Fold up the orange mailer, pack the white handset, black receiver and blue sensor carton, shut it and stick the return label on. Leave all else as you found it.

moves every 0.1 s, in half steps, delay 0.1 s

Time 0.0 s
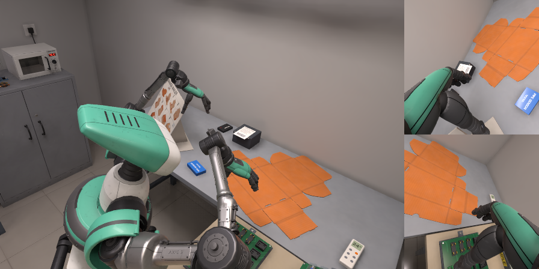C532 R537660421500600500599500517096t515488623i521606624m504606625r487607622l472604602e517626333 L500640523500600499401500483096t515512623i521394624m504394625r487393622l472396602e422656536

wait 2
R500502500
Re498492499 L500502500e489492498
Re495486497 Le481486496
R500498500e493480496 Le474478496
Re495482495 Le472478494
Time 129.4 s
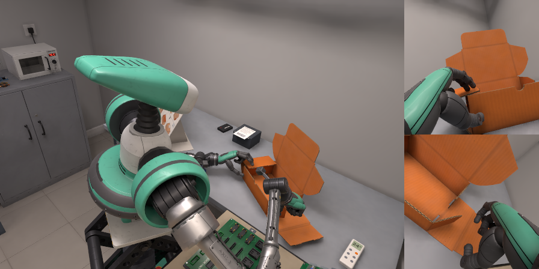C532 R585688416500600501591500542028t516517607i516577607m507543574r490540566l479539560e537654325 L559692485580549467442576471053t515487625i524420626m507419625r490460566l479461560e425681502

hold
Lr500500501
hold
Lr501501501
R500510500498502500500
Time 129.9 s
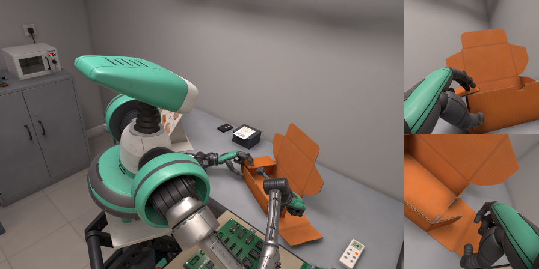C532 R585689417500600501591500542028t516517607i516577607m507543574r490540566l479539560e537655326 L559692485580550467441575470053t515487625i524420626m507419625r490460566l479461560e425681501

R491532498498504500500 Lm497528492
R481548505498506500500 Lr500500501
R477544524
R478528546
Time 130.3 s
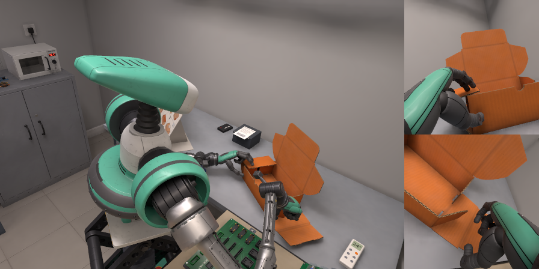C532 R582695417500600500592500540028t516517607i516577607m507543574r490540566l479539560e536656325 L559692484580549467441576471053t515487625i524420626m506419625r490460566l479461560e425681501

R482514562500502500500
R483506566
R483502568 Lm499528492
R483502568e517522564
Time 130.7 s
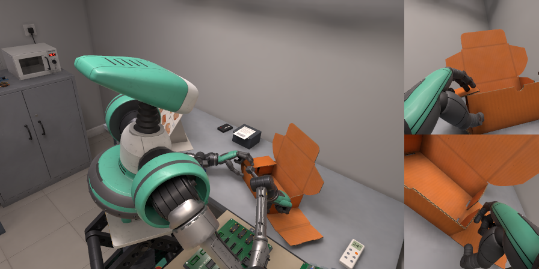C532 R578697428500600500592500538028t516517607i516577607m507543574r490540566l479539560e537663335 L559692484580549467442576471053t515487625i524420626m506419625r490460566l479461560e425681502

R483504568i500499500e515518564
R484502561 Lr500499500
R491502539
Rt501504500i501496500
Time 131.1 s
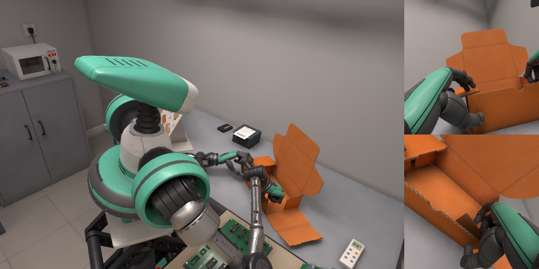C532 R574697440500600500592500539028t516517607i516577607m507544574r490540566l479539560e540667347 L559692484581549467442576471053t515487625i524420626m507419625r490460566l479461560e425681502

Rt501505500i501495500
hold
Rt500503500i500495500
Rt500502500i500495500
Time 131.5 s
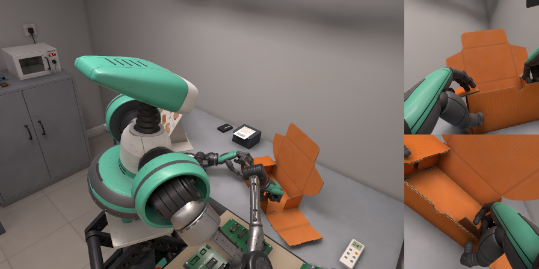C532 R574697441500600500592500539021t516521607i517572607m507544574r490540566l479539560e540668349 L559692484581549467442576470053t515487625i524420626m507419625r490459566l479461560e425681502

Ri500495500 Lr500500501
Rt500497500i501495500
Ri501495500
Ri501495500
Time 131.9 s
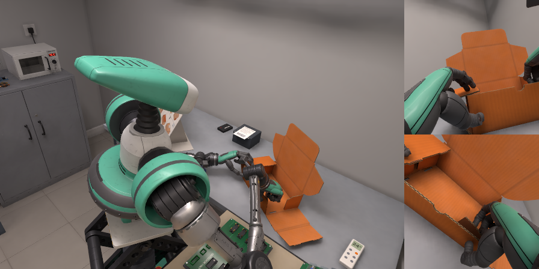C532 R574697441500600500592500539018t516521607i518566608m507544574r490540566l479539560e540668349 L559692484580549467442576471053t515487625i524420626m507419625r490460566l479461560e425681502

Ri500495500 Lm498528491
Ri500495500 Lr500501500
Ri500495500
Ri501495500
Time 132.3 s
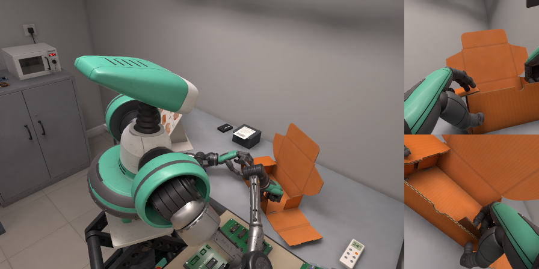C532 R574697441500600500592500539017t516519607i518560608m507544574r490540566l479539560e540668349 L559692484580549467442576471053t515487625i524420626m506419625r490460566l479461560e425681502

Ri501495500
Ri501495500
Rt500502499i500499499
Rt500506498i500497497m500500498r500500498l500501498
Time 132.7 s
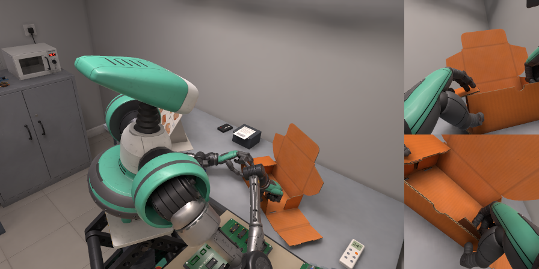C532 R574697441500600500592500539015t516519607i519555608m507543575r490540566l479539560e540668349 L559692484580549467442576471053t515487625i524420626m506419625r490460566l479461560e425681502

Rt501510498i501494495m500500497r500500497l500500497 Lr500500501
Rt501509498i502492495l501500497
Rt501504499i501496498m500500497r500500497l501500497
Rt500502499m500500497r500500497
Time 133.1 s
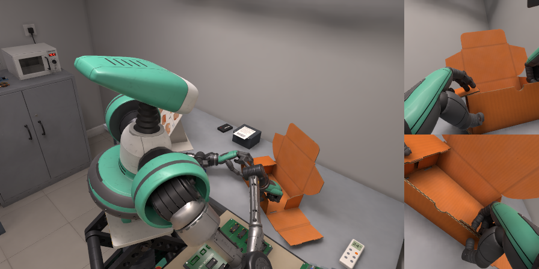C532 R574697440500600500592500539004t517528606i520550604m507543572r490540563l479539557e540668348 L559692484580549467442576471053t515487625i524420626m506419625r490460566l479461560e425681502

Rt500502498i499499500m500500497l500500498
Rt500502501i500499500m500500499 Lr500499500
Rt500501500i500499500m500500501r500500501l500500501
Rt500499500i500501500m500500502
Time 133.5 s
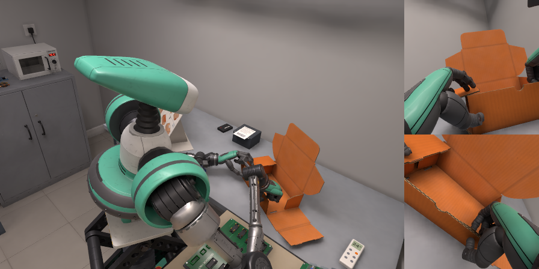C532 R574697440500600500592500539003t516528606i520550604m507543569r490540561l479539555e540668348 L559692484580549467442576471053t515487625i524420626m506419625r490460566l479461560e425681502

Rt500497500i500502499
Rt500497501i500503500r500500501 Lr500500501
Rt500497501i500503500
R503502503t500496500i500503500
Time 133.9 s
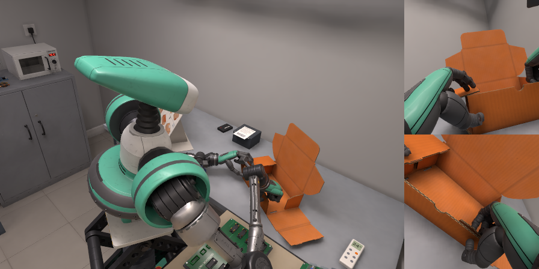C532 R574697441500600500592500539008t516525607i520552604m507543571r490540562l479539556e540668348 L559692484581549467442576471053t515487625i524420626m506419625r490460566l479461560e425681502

Rt500498499i500503500
Rt500500499
Rt500503499i500501500
Rt500504500i500499500
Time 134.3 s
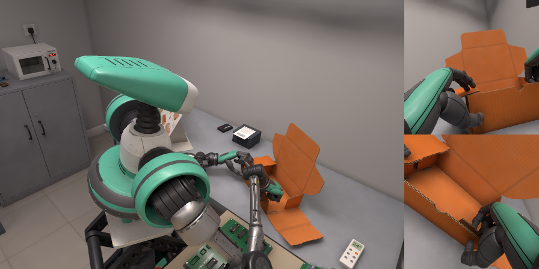C532 R574697441500600500592500539011t516523606i520556604m507544571r490540562l479539556e540668349 L559692484581549467442576471053t515487625i524420626m506419625r490460566l479461560e425681502

Rt500505500
R502500501t501500500i499506501m500500501r500500501l500500501
R504492501t500493501i498517502m500500502r500500502l500500502
R508484500t499488500i497520502m499500503 Lr500500501
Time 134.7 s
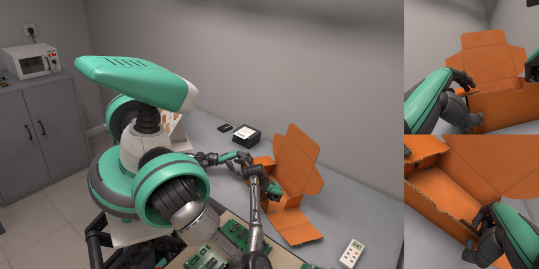C532 R574697441500600500592500539010t517526606i519558605m507544572r490540563l479539557e540668349 L559692484581549467442576471053t515487625i524420626m506419625r490460566l479461560e425681502

R509478502m499500503r500500502l500500502
R514474497500494500500t499496500i498508501m499500503
R530460487503478495500m500500501r500500502
R550452470506460488500t500501500
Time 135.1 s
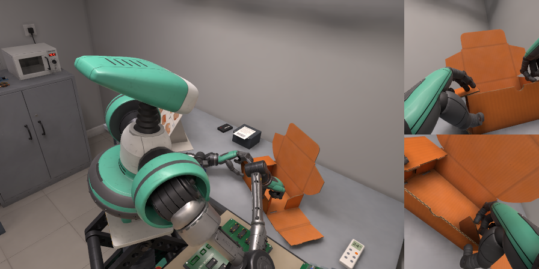C532 R575692440500600500591499541029t516516607i516576607m506544575r490540565l478539559e541667349 L559692484581549467442576471053t515487625i524420626m506419625r490460566l479461560e425681502

R563464452507442486500
R566484439507434488500m500500499
R567498433509430488500l500500501
R566500431509430488500
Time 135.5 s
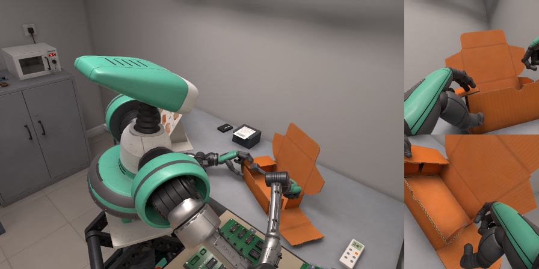C532 R587686431507600506568490573028t516517607i516577607m506544575r490540566l479539559e541657333 L559692484581549467442576471053t515487625i524420626m506419625r490460566l479461560e425681502

R566510429510432489500
R566520429509434494500 Lr500500502
R568532429510438498500
R564538432508438498500
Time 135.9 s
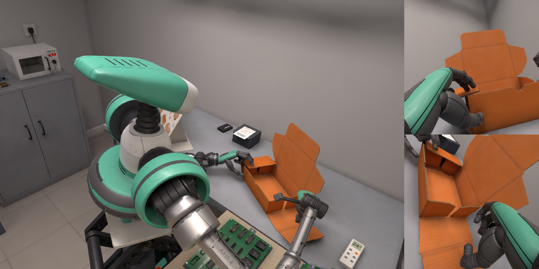C532 R599688417508598516527482595028t516517607i516577607m506544574r490540566l478539560e538648322 L559692484580549467442576471053t515487625i524420626m506419625r490460566l479461560e425681502

R560540433508436498500
R552536441508442498500
R533522464506464501500
Lr499499501
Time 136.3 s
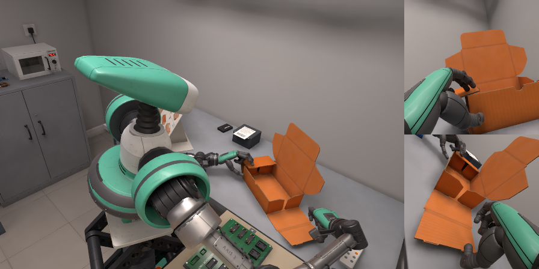C532 R609694404500597524488476596028t516517607i516577607m506544574r490540566l478539560e542652330 L559692484581549467442576471053t515487625i524420626m506419625r490460566l479461560e425681502

hold
hold
R504528501498502500500
R504552501498504500500
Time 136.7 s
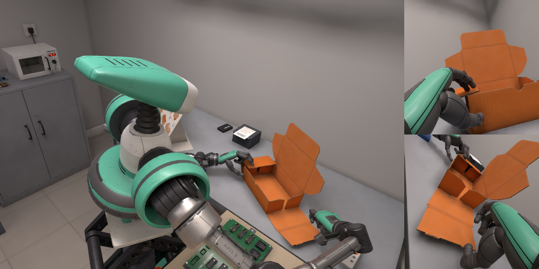C532 R610695403500597524486476596028t516517607i516577607m506544574r490540566l478539560e544652332 L559692484581549467442576471053t515487625i524420626m506419625r489460566l479461560e425681502

R504570501498506500500 Lr500500501
R505562503500506498500
R499542515500504500500 Lr501500501
R495518530502502500500 Lm499528491
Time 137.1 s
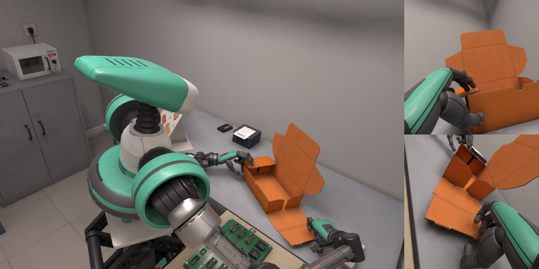C532 R610707404501597524489476597028t516517607i516577607m506544574r490540566l478539560e542656334 L559692484581549467442576471053t515487625i524420626m506419625r489460566l479461560e425681502

R497502540504500501500
R497496542508500500500
R497482540517500502500e500506508
R490470537528498504500e494508501
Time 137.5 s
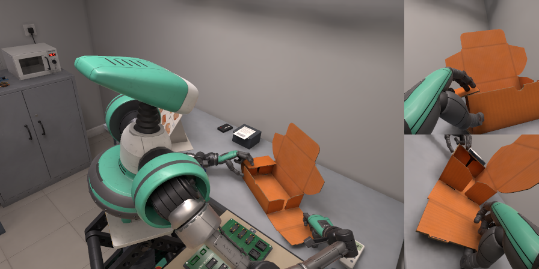C532 R609707411501596528490472595028t516517607i516577607m506544574r490540566l478539560e542658336 L559692484580549467442576471053t515487625i524420626m506419625r490460566l479461560e425681502

R484458539532494505500
R479452542530492503500
R475442543516494500500
R474436539503498497500
